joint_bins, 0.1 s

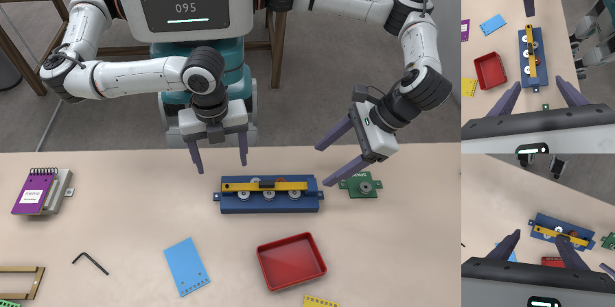R joints 89 0 -77 78 -96 100 68, 456 69 151, 4 4 -100, -14 99 3, 90. L joints 75 69 -68 92 -68 87 -68, 456 311 129, -1 -49 -87, -100 1 1, 90. Torso joints 381. Base. Camera 851 111 730, -59 -3 -81, 2 100 -5

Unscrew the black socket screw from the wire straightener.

126 125 126 122 127 127 128 179 129 126 128 127 127 129 128 179 128 128 128 128
